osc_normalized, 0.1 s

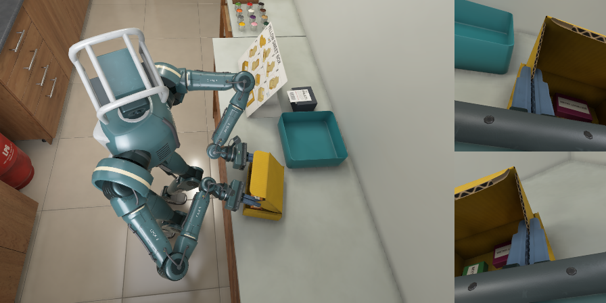R 504 -117 128, 98 -4 -20, -5 -100 -6, 2. L 493 77 128, 98 11 -17, 12 -99 6, 2. Base. Camera 398 -492 1142, -5 49 -87, 98 20 6

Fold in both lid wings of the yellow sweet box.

[-0.005, -0.002, -0.005, 0.003, -0.009, 0.001, 1.00, -0.006, 0.000, -0.005, 0.000, -0.012, -0.010, 1.00, 0.000, 0.000, 0.000]
